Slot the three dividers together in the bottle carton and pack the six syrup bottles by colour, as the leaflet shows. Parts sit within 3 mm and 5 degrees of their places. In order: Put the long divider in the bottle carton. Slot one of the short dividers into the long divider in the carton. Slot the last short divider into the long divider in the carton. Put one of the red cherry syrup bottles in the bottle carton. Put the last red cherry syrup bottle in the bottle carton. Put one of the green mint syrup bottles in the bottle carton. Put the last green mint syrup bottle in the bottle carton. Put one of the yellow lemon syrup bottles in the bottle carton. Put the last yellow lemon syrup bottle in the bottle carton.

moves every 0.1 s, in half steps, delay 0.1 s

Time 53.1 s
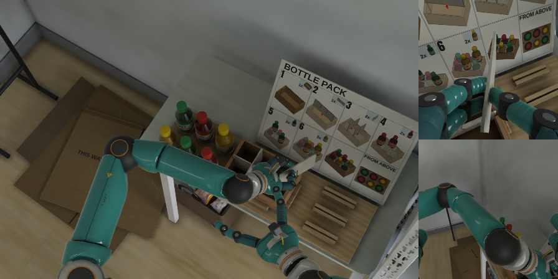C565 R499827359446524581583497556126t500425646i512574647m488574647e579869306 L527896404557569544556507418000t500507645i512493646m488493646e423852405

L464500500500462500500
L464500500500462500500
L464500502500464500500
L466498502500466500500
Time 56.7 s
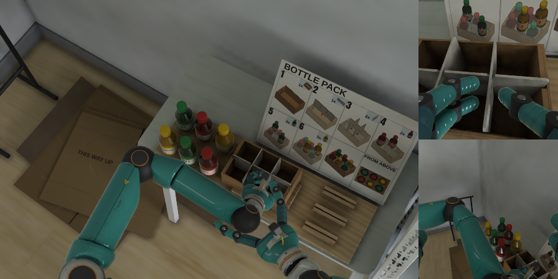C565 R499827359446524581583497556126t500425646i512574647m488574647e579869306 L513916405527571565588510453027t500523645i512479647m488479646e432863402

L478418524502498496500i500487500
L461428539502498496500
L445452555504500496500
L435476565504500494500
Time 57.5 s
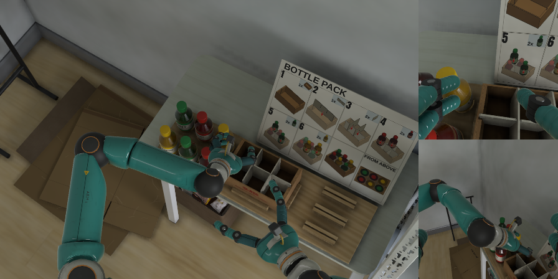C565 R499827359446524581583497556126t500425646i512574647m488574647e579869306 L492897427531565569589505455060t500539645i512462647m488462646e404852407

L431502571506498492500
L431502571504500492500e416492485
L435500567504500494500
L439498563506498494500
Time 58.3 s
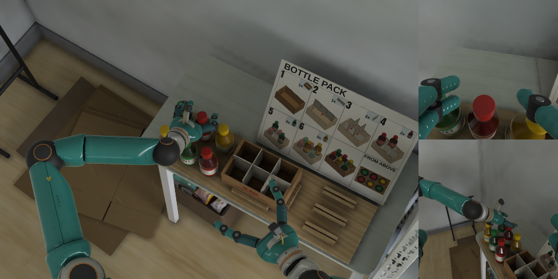C565 R499827359446524581583497556126t500425646i512574647m488574647e579869305 L469897452535558574590500457060t500539645i512462647m488462646e375851403

hold
hold
L500522498t500492500i500509500m500508500
L500544498t500488500i500512500m500512500
L500554498t500488500i500512500m500512500
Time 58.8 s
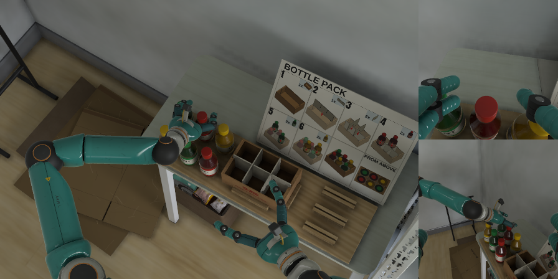C565 R499827359446524581583497556126t500425646i512574647m488574647e579869305 L469899452535558574590500457057t500538645i512463647m488463646e374851403

L500552500502500500500t500488500i500513500m500512500
L500536500i500507500
L502518500t500493498i500506498m500505499
L500506500t500484494i500513495m500512496
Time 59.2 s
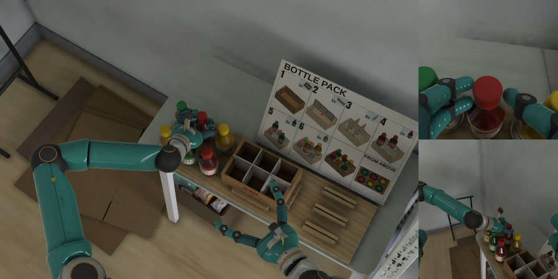C565 R499827360446524581583497556126t500425646i512574647m488574647e579869305 L469909452535557574590500457028t500523645i512478647m488477647e375857403

Lt500476489i500521492m500519493
Lt500475489i500522492m500519493
Li500522492
L500498500
L500482500t500476489e498482500
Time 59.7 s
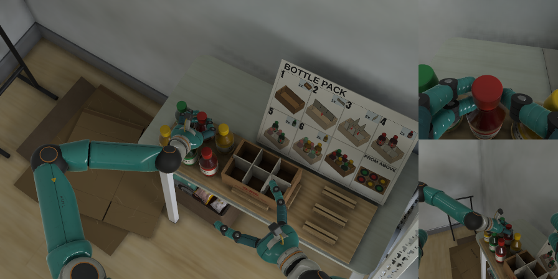C565 R499827359446524581583497556126t500425646i512574647m488574647e579869305 L469910452535557574590500457021t500519644i512480646m488482645e375858403

L500458500
L502426500
L500406496
L500394498
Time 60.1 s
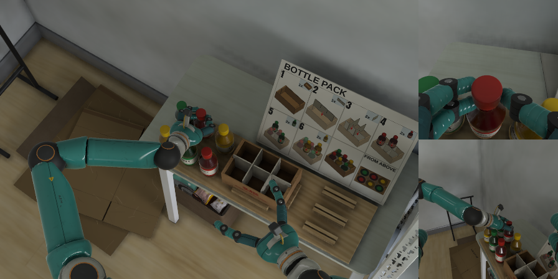C565 R499827360446524581583497556126t500425646i512574647m488574647e579869306 L469902452535557574590500457021t500519644i512480646m488481645e375853403

L502394496498500498500
Re502500500 L510396490498502498500e502452494
L524408480500504500500e516458498
L548438463500508500500e538472506
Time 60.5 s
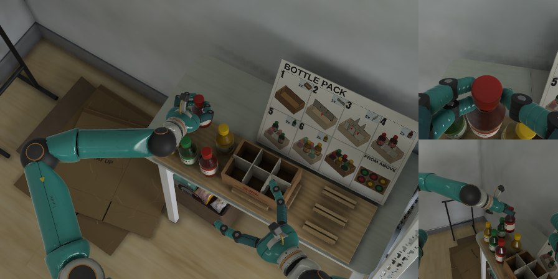C565 R499827360446524581583497556126t500425646i512574647m488574647e579869306 L470879451536557573590500456021t500519644i512480646m488481645e374843401

L573470449500512500500
L585492441500514500500
L587498439502514500500
L585500439502514500500
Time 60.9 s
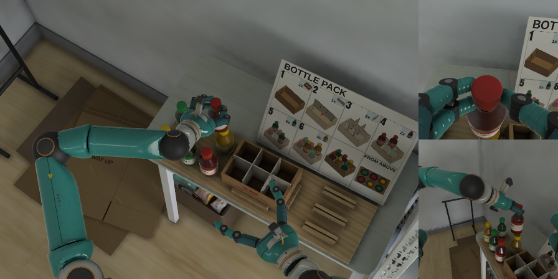C565 R499827360446524581583497556126t500425646i512574647m488574647e580869306 L484871441542558570586500449021t500519644i512480646m488481645e384839404

L585500439500514500500e572498509
L585502439500516500500e572498505
L581510443500516500500e572502501
L567534453500512500500
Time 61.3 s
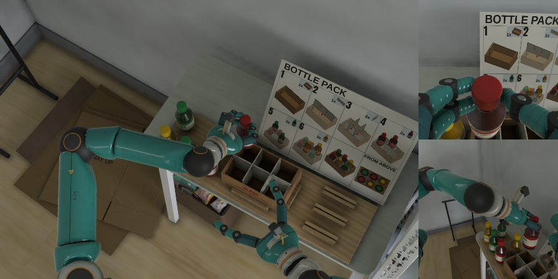C565 R499827360446524581583497556126t500425646i512574647m488574647e580869306 L502872427549557566580500440021t500519644i512480646m488481645e400840406

L550554465500508500500
L526560480
L510542492
L500522498
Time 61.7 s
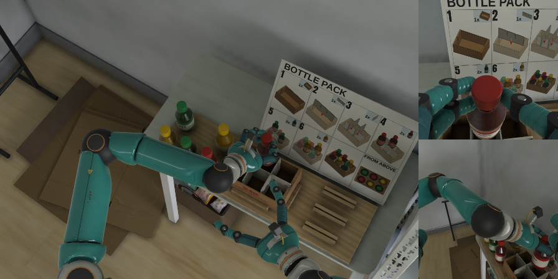C565 R499827360446524581583497556126t500425646i512574647m488574647e579869306 L514881419553558562576500435021t500519644i512480646m488481645e411845406

hold
Lm500519492
L500498500
L500500500
L498510500
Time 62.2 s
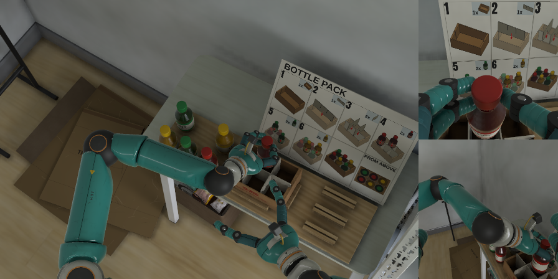C565 R499827360446524581583497556126t500425646i512574647m488574647e579869306 L514884419553558562576500435021t500519644i512480646m488481645e411847407

L498520502502500502500
L498528502
L500530500
L500534498
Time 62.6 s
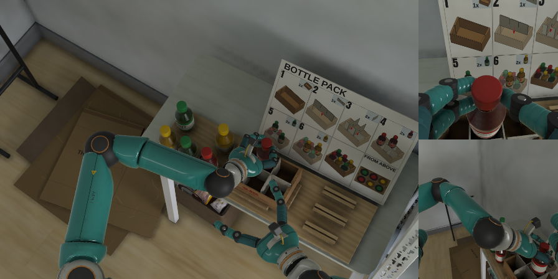C565 R499827360446524581583497556126t500425646i512574647m488574647e579869306 L513889419552558563576501435021t500519644i512480646m488481645e411849407

L500538500
L498548500
L498556500e504526500
L500550500
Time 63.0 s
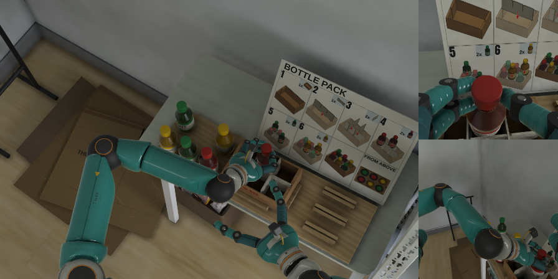C565 R499827360446524581583497556126t500425646i512574647m488574647e579869306 L513899419553558563576501435021t500519644i512480646m488482645e412854407

L500538502
L500528500
L500522500
L500512498
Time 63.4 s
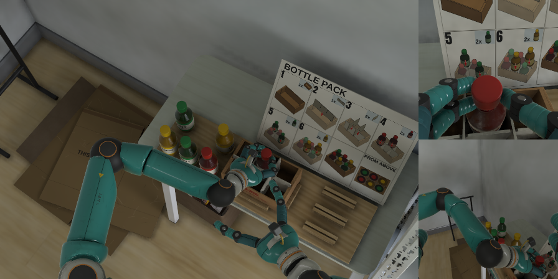C565 R499827360446524581583497556126t500425646i512574647m488574647e580869306 L513907419553558563576501435021t500519644i512480646m488482645e412859407

hold
hold
hold
L500502500t500488496i500512497m500510497
Lt500499500i500501500m500501500
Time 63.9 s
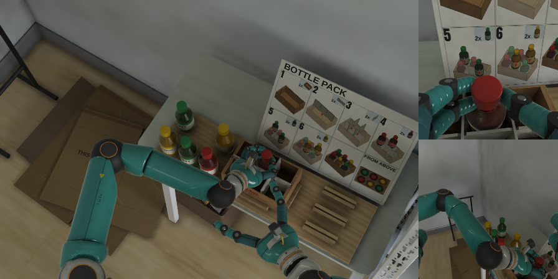C565 R499827360446524581583497556126t500425646i512574647m488574647e580869306 L513908419553558562576501435021t500519644i512480646m488481645e412860407

L500504500t500501500i500499500m500499500
L498502500t500502500i500498500m500497500
L498484498t500503500i500497500m500496500
L496464500t500508500i500492499m500491500
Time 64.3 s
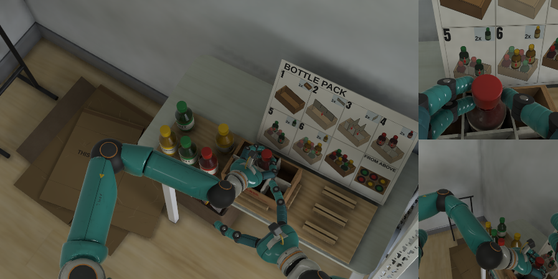C565 R499827359446524581583497556126t500425646i512574647m488574647e579869306 L513908419553558562576501435026t500522645i512477647m488479646e412861407

L480448502500498500500t500517500i500485499m500484500
L456446503500494500500t500515501i500487500m500486501
L426462505500492500500
L406488509500490500500e420480501
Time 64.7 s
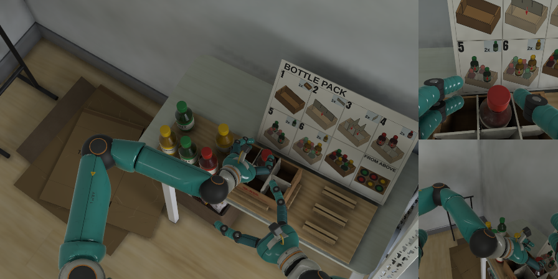C565 R499827359446524581583497556126t500425646i512574647m488574647e580869306 L507898420551557564578501437055t500537645i512464646m488465646e408855407

L400500511500488500500e414486497
L400502509500488500500e414488491
L402502509500488498500e416488485
L410502509500488498500
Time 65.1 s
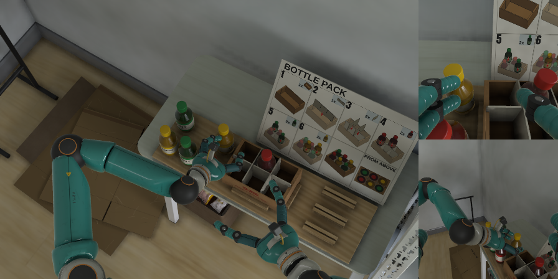C565 R499827359446524581583497556126t500425646i512574647m488574647e579869306 L485897422546557568583501444059t500539646i512463647m488463647e390852407

L432502507498490500500
L456498503
L478500502
hold
